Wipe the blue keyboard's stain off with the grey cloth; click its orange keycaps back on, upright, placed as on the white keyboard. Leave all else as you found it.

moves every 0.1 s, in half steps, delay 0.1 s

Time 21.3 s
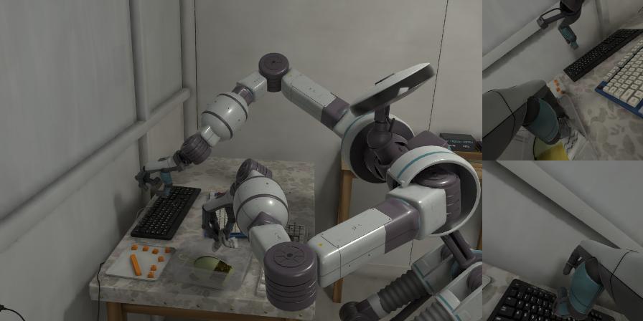C520 R416682662475597509407474526017t524531633i526582635m508554593e530581723 L483692601500600500597500476006t523461654i530434656m506436655e529649481

R453554383499448472500t500501500i500500501m501500500e439580467 L501570502
R452560392496448474500t500500501i500503501m500500501e441590466 L501538502
R450562399493452477500t500499501e443594461
R458556422493462483500e452582461
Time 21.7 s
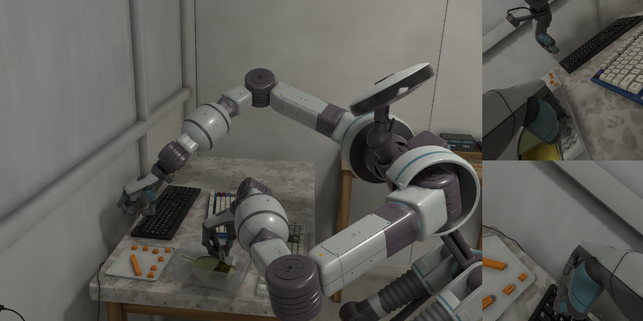C520 R408694638493600504401493491014t524534633i526581635m509554593e517594713 L483704601500600500597500476006t523461654i530434656m506436655e531657481

R466546449494472490500e468556468
R479524476494484496500
R493508492
R498498501
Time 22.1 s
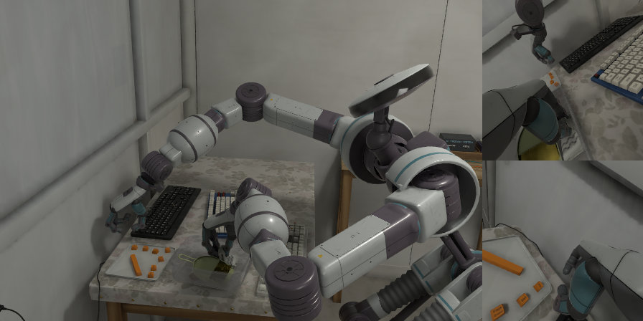C520 R402702628500600501403500474014t524535633i526583635m508554593e509606706 L483704601500600500597500476006t523461654i530434656m506436655e531657481

hold
L500502500
hold
hold
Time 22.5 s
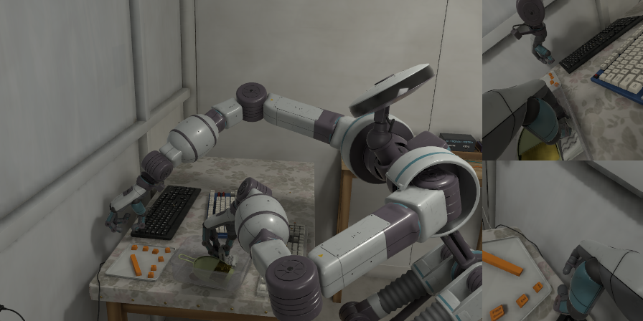C520 R402701629499600500403499474014t524535633i526583635m508554593e509606706 L483704601500600500597500476006t523461654i530434656m506436655e531657481

R509488485499500503500e504506509
R516476465497500510500e506510515 Lt501475491i499514494m501504497e502498499
R529474434496500517500e503506507 Lt499500499i500489501m500483501e502500499
R537484410497500519500e493502488 Lt498525500i500464501m500468501
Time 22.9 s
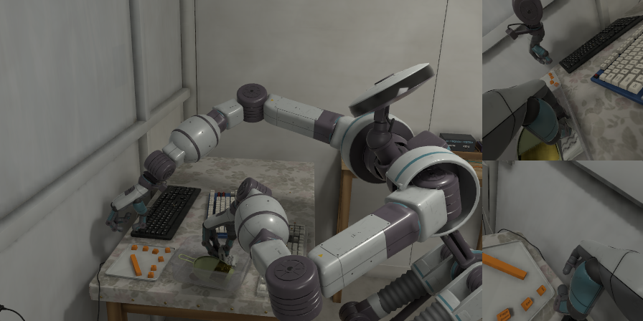C520 R404699624495600499403495474014t524535633i526583635m508554593e510607708 L483704601500600500597500476007t523461654i530433656m506435655e531657481

R544502391e482504466 Lt498532500i500467500m500465501
R541516388500498500500e472528453 Lt499531499i500474498m500475499e500502500
R533532407502498488500e467538446 Lt500513499i500487497m500485498
R523540428504500483500e472546451 Lt501502499
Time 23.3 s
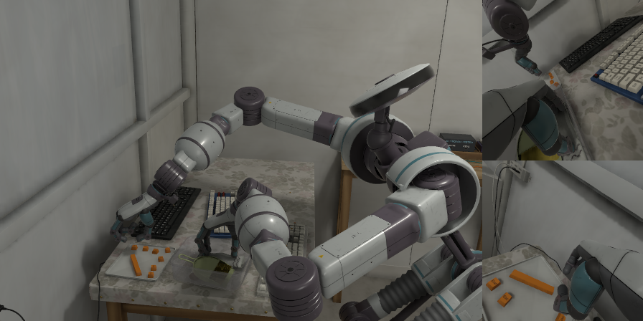C520 R412699603490600498404490474014t524535633i526583635m508554593e507609702 L483704601500600500597500476073t521492654i530398656m506398655e531658481

R516544448502500484500e478572468
R512544465502500488500e485588484 Li500499500m500499500
R505540485e495574498 Lt500499500
Re497540499
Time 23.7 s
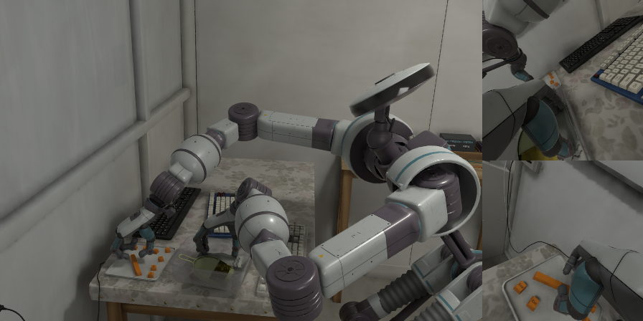C520 R415708594500600500403500474014t524535633i526583635m508554593e502622695 L483704601500600500597500476078t522491653i530393654m506393654e531657481

R499502498
hold
L500490500501500502500
L500468500502500506500e498480496
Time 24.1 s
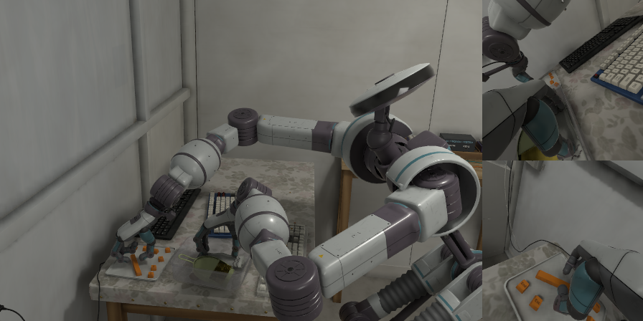C520 R415709594500600500403500474014t524535633i526583635m508554593e502627695 L483704601500600500597500476078t521491653i530393654m506393654e531658481

L501436497502498510500e496464491
L501402493503498514500e496452491
L501380491503500518500e498446486
R500500500 L499370487504500520500e501438480
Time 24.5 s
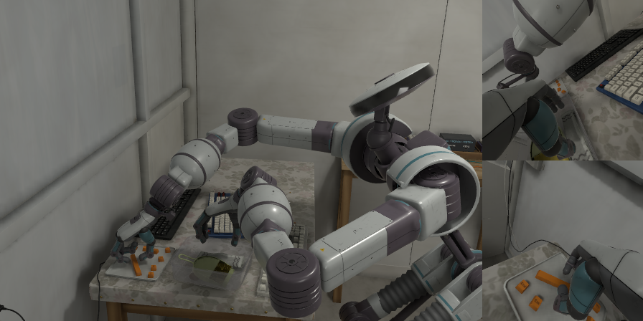C520 R415710594500600500403500474014t524535633i526583635m508554593e502627695 L483690600492600502597508477078t521491653i530393654m506393654e530652479

L498370484504500520500e504436477
L495370478504498520500e507438475
L494370474505498522500e513440473
L494370470505498522500e518442469
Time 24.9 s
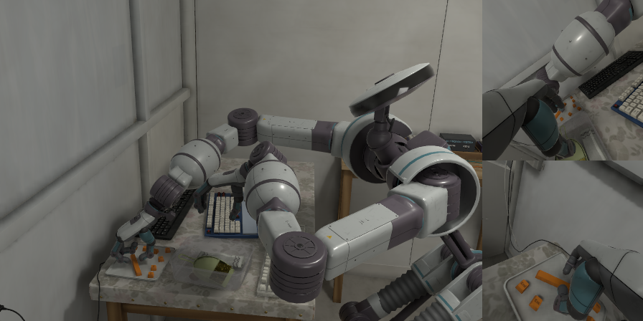C520 R415710594500600500403500474014t524535633i526583635m508554593e502627695 L482663597478597505595523478078t521491653i530393654m506393654e531639475

L493374466505500522500e522446469
L491374461505500524500e528450467
L488380455505500524500e534452462
L487386451505498524500e537464457
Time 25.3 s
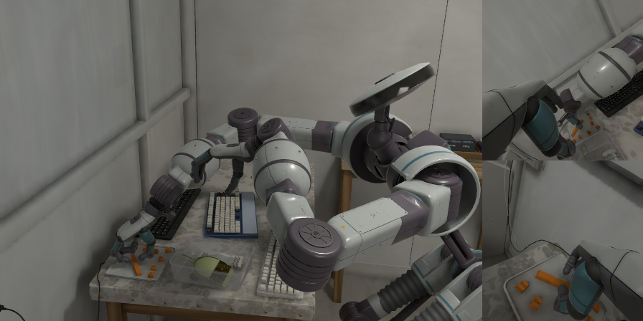C520 R415710594500600500403500474014t524535633i526583635m508554593e502627695 L480637590462592508590538479078t521491653i530393654m506393654e535628469

L487404451506498521500e538474461
L488434455506498519500
L490464465503500514500
L494490481
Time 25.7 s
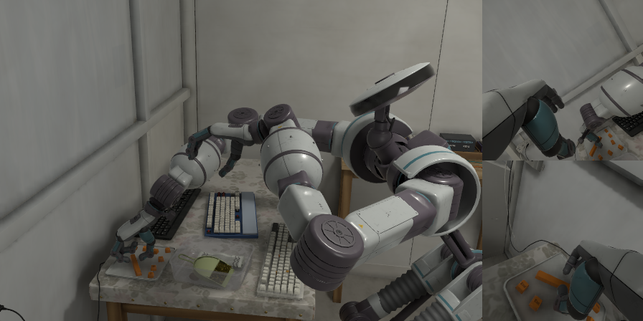C520 R415709594500600500403500474014t524535633i526583635m508554593e502627695 L477620581450586511584551482078t521491653i530393654m506393654e543622461

L495498493
hold
hold
R501506497t500501500i500499500
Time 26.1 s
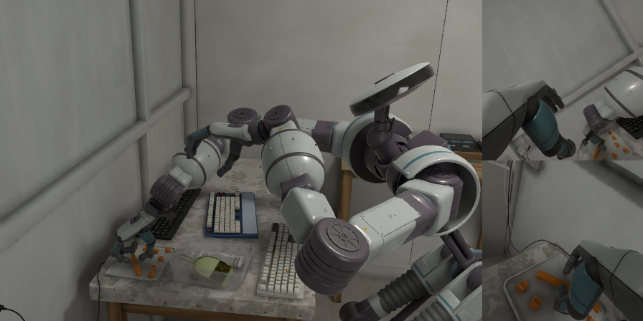C520 R415710594500600500403500474014t524535633i526583635m508554593e502627695 L476619579449585511583552482078t521491653i530393654m506393654e545623459

R501512497t500504500i500496500e500518500
R501514497t500505500i500495500
Ri500495500
Ri501495500
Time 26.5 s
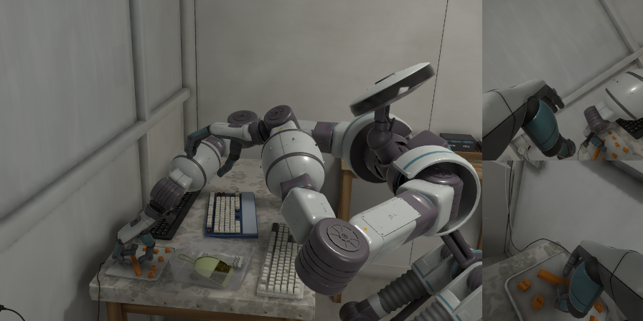C520 R415712593500600500403500474008t524538633i526579635m508554593e502630695 L476619579449585511583552482078t521491653i530393654m506393654e545623459

Ri501495500
Rt500501500i501495500
Rt500503500i500495500
Rt500504500i500495500
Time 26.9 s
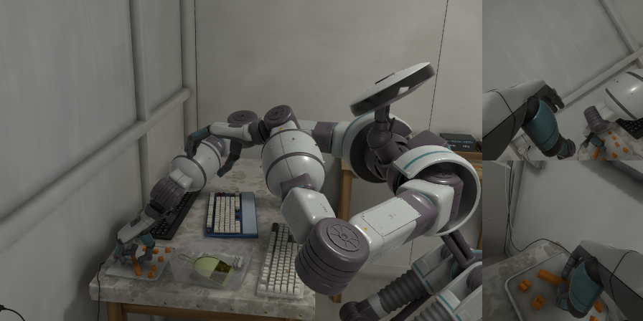C520 R415711593500600500403500474003t524540633i527573635m508554593e502630695 L476619579449585511583553482078t521491653i530393654m506393654e545623459

Ri500495500
Rt500500499i500499500
Rt500502498i500498498m500500498
Rt500504497i501497497m500499496
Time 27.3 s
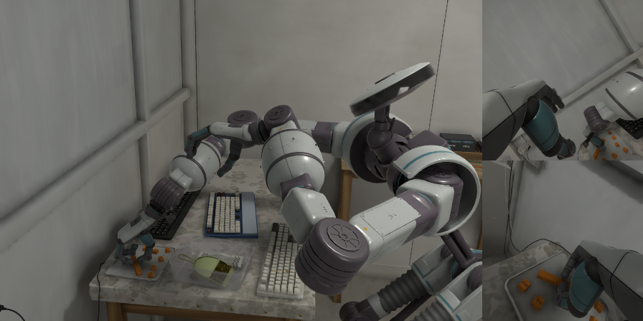C520 R415711593500600500403500474001t524541634i527570636m508554593e502630695 L476619579449585511583553482078t521491653i530393654m506393654e545623459

hold
Rt501505498i501496498m500500496
R504486505501500502500t500505499m500500496
R512464513500500504500m500500496
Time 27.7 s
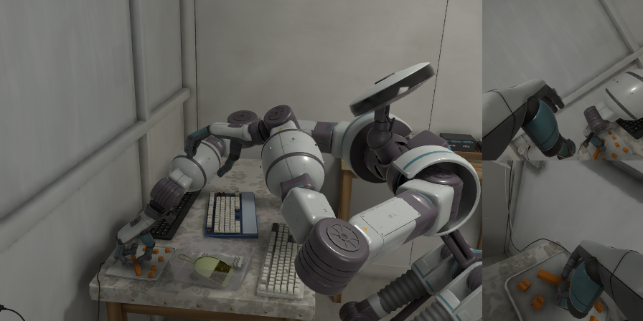C520 R415712593500600500403500474000t525541633i527571635m508554588e502630695 L476619579449585511583552482078t521491653i530393654m506393654e545623459

R532444532497504514500m500500496
R561436559496508523500e545484596
R586444584495510530500m500500496
R597454596494512533500e577492626
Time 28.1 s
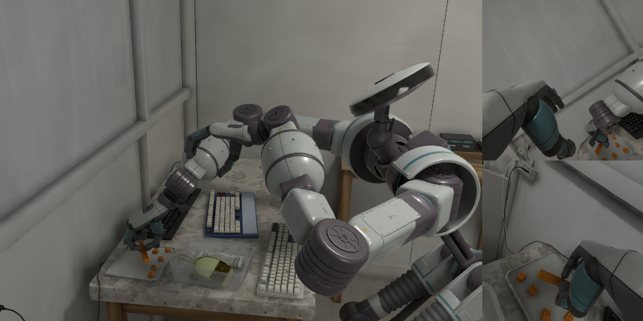C520 R423701601488599499403488478000t524542634i527571635m509554584e507626706 L476619579449585512583552482078t521491653i530393654m506393654e545623459

R601468599493512531500m500500496e582484616
R603478599493512526500
R601486599495512519500m500501498
R599488600494514513500e594504594
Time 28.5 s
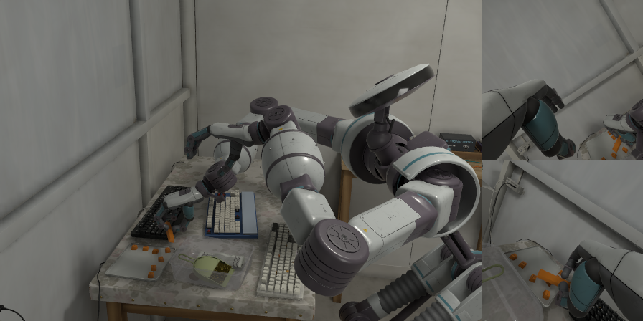C520 R442694621467594496407467486000t524542634i527571635m509554579e523624730 L476619579449585512583553482078t521491653i530393654m506393654e545624459

R600492602495514504500e597488586
R597496601497512497500e605492583 Le502496499
R595500602497512488500e614502579
R595504602499512481500e617504571
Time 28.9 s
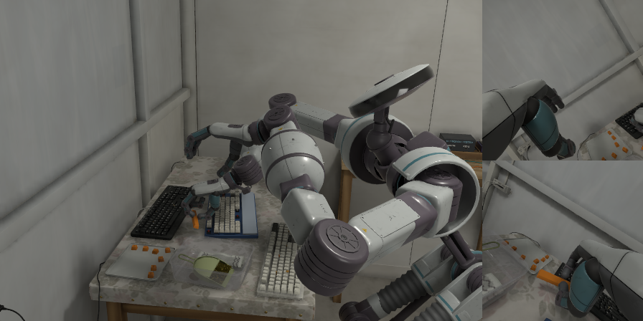C520 R461692641464593496407463496001t524542634i527571635m509555579e543624748 L476619579449585512583553482078t521491653i530393654m506393654e545624459

R595510602500514474500e619510564
R591512601502514469500
R587518598503512464500
R583528594504512462500
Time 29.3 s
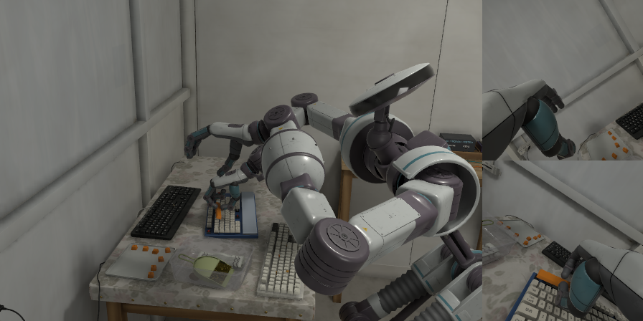C520 R481694661479598498402479505001t524542634i527571635m509555579e567626762 L476619579449585512583553482078t521491653i530393654m506393654e545623459

R568534576504510466500
R544538551504508477500
R522532528503504486500
R509518511
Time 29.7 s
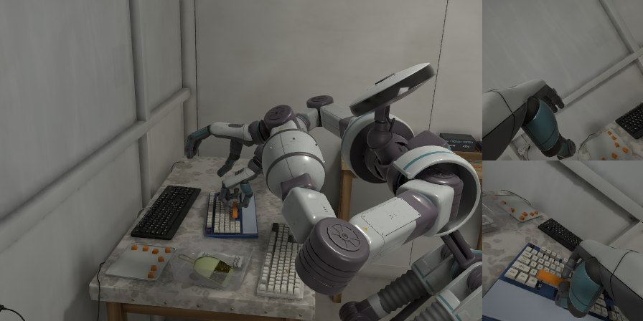C520 R494701674498600500401498510001t524542634i527571635m509555579e584630768 L477619579449585512583553482078t521491653i530393654m506393654e545623459

R502506504
hold
hold
R504504505497498499500
R508510510496498500500
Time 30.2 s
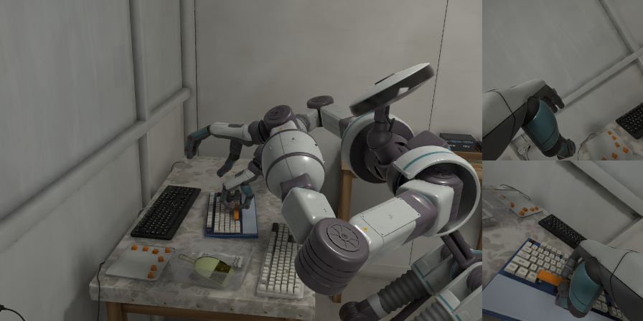C520 R494702675500600501401500511001t524542634i527571635m509555579e585630768 L476619579449585511583553482078t521491653i530393654m506393654e545623459

hold
R503504503
hold
hold
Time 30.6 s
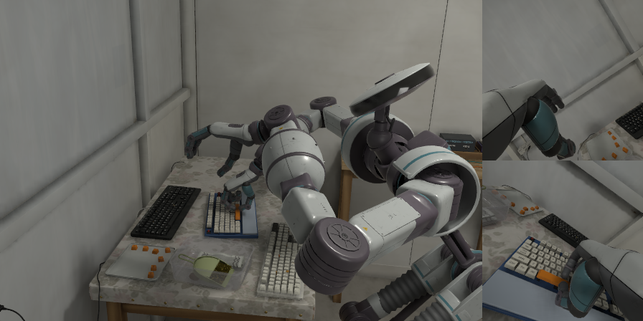C520 R496704676500600499400500510001t524542634i527571635m509555579e588631769 L477619579449585511583553482078t521491653i530393654m506393654e545623459

hold
R501504502
R499508503
R499510503
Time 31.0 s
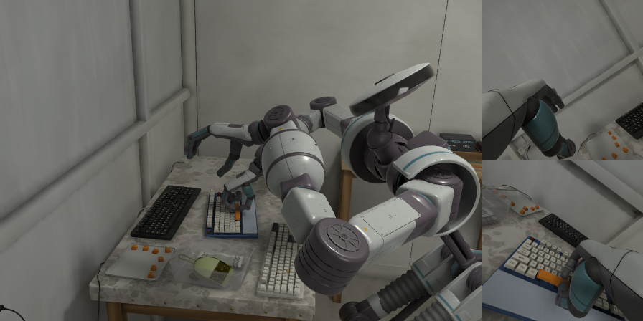C520 R496704676500600499400500510001t524542634i527571635m509555579e588631769 L476619579449585511583553482078t521491653i530393654m506393654e545623459

R500510500
R502510499t501505497i500496499m500501500
R500508500
R500504500
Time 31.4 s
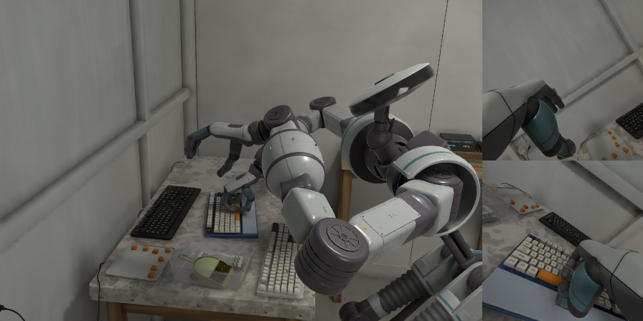C520 R496706677500600499400500510000t525542633i527570635m509555579e588631768 L476619579449585511583552482078t521491653i530393654m506393654e545623459

Rt500503500i501497499
Ri500497499
Rt499501500
Rt499502500i500498500
Ri501498500
Ri500498500
Rt500498500i499503500m500499504
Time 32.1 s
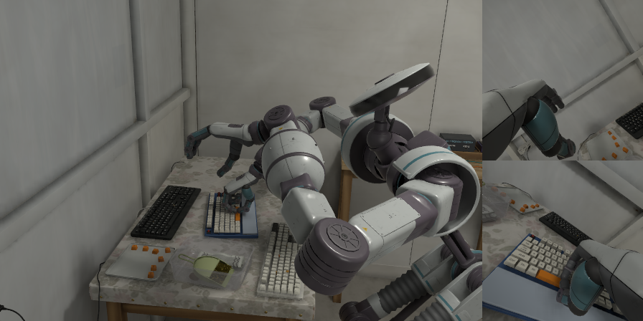C520 R495707677500600499400500510000t524548632i528565635m509556579e588631768 L476619579449585511583552482078t521491653i530393654m506393654e545623459

Rt500493501i498510500m500500507
Rt500491502i498513501m500499507
Rt500493501m500499510
Rm500499507
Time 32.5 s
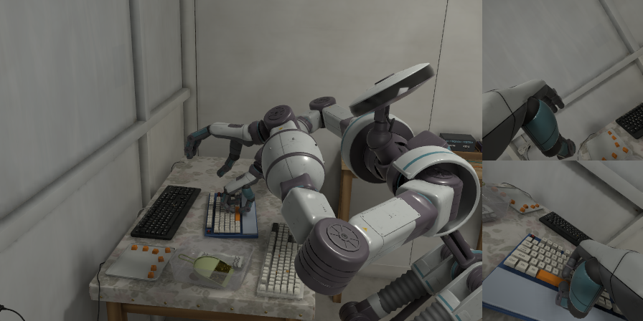C520 R495707677500600499400500510004t524541633i527575635m509555586e588631768 L476619579449585511583552482078t521491653i530393654m506393654e545623459

Rm500500506
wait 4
Ri500501500
hold
R501496502
R503494503
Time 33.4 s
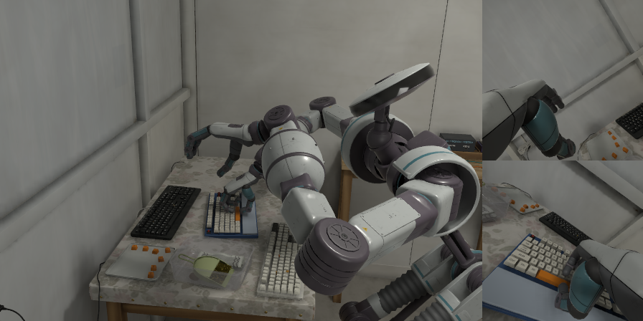C520 R496707677500600499400500510008t524538633i526578635m509554593e588631768 L476619579449585511583552482078t521491653i530393654m506393654e545623459

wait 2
R500500500i500499500
hold
Rt500501500
Rt500504500i500496500
R500500500502500499500t500505500i500495500
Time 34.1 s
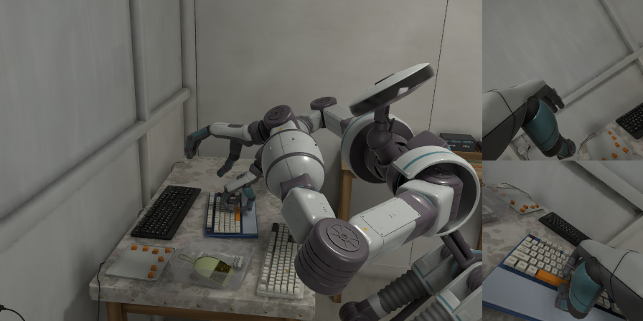C520 R496706677500600499400500510007t524539633i526578635m509554593e589631769 L476619579449585511583552482078t521491653i530393654m506393654e545623459

Ri501495500
Rt500503500i501495500
Rt500503500i501495500
Rt500503500i500495500
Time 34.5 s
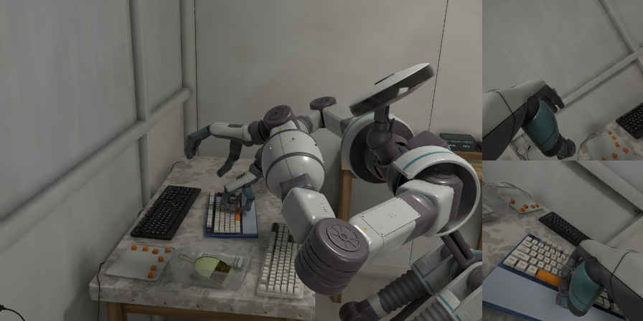C520 R496706677500600500400500510000t524544633i527571636m509554593e589631769 L476619579449585511583552482078t521491653i530393654m506393654e545623459

Rt500504500i500495500
R500502500t500504500i500496500
R500508500t500504500
R500512500t500504500
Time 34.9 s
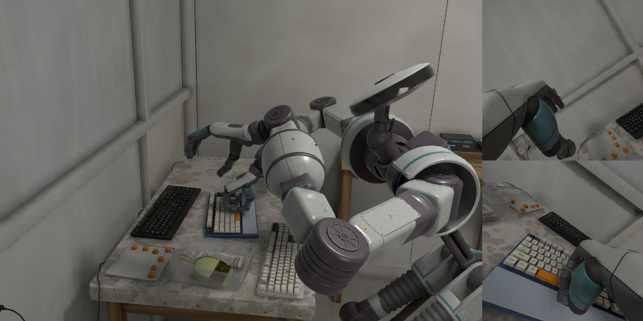C520 R496706677500600500400500510000t524548634i528566636m509554593e589631769 L476619579449585511583552482078t521491653i530393654m506393654e545623459

R500514500t500502499i500497499m500500499
R500520500t501502498i501497499m500500496
R500524500t502508495i502491496
R502528499t502514493i502486493m500500496
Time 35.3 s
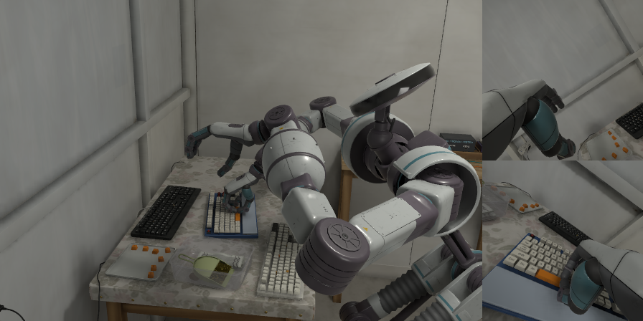C520 R496707677500600499401500510000t524549632i528565634m509554591e588631768 L477619579449585511583553482078t521491653i530393654m506393654e545623459

R502532499502500499500t502515492i502486492m500500496
R502534499i502487493m500500496
R502536499i501487494m500500496
Rt503514494m500500496
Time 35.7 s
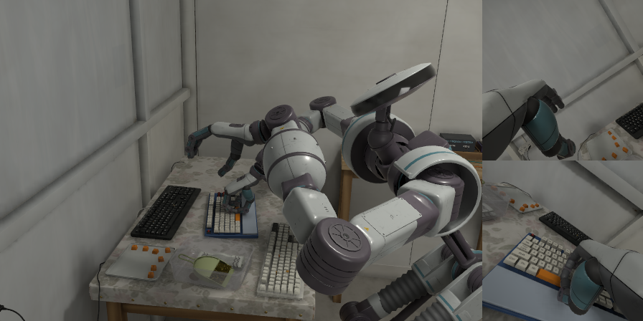C520 R496708677499600499401499510000t523550631i529563632m509554586e588631768 L477619579449585512583553482078t521491653i530393654m506393654e545623459

Rm500500496
Rm500500496
Rm500500497
R496500500502500499500t503514495i502488495
